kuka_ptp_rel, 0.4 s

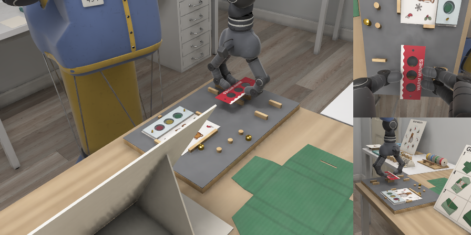R joints 124 3 -117 107 -56 25 -2, 634 158 55, 0 0 -100, -96 -27 0, 41, tips 0 -33 159, 15 30 160, -15 30 160. Torso joints 501. Base. Camera 1295 -373 579, -72 37 -59, 50 86 -7

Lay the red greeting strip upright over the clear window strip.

PTP_REL {A1 2.02, A2 7.26, A3 -2.54, A4 7.18, A5 0.87, A6 -1.88, A7 -1.62}
GRIP(26.0)
